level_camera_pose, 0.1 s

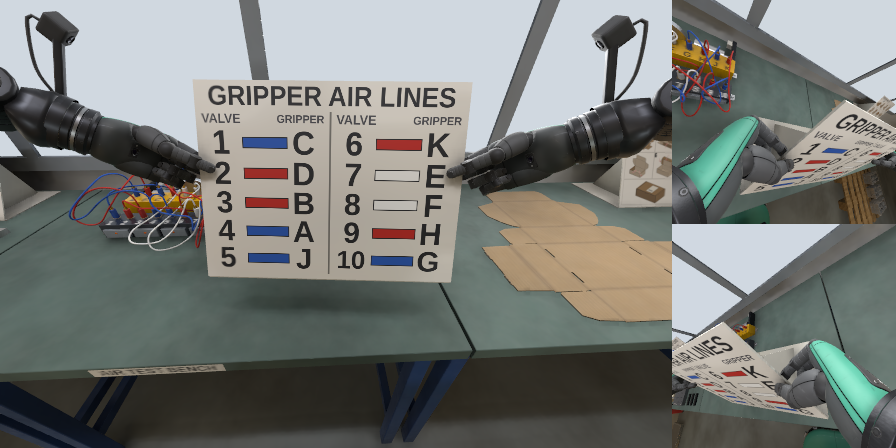R 178 146 342, -93 32 -16, 2 49 87, 0, tips 15 40 124, 17 51 125, 6 45 63, -10 43 56, -22 42 51. L -194 145 353, 92 32 -21, -2 -50 -86, 0, tips 15 -39 124, 17 -51 125, 6 -45 63, -10 -43 56, -22 -41 51. Base. Camera 429, 0 58 82, 100 -1 0
R545536336407532484502549587000t500500500i500500500m500500500r500500500l500500500 L451536338592532479498450414000t500500500i500500500m500500500r500500500l500500500 B500500500

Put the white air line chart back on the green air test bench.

R544536336407532484502550587000t505529486i506473485l501499501 Lt505471487i506529483l501501500 B499542500
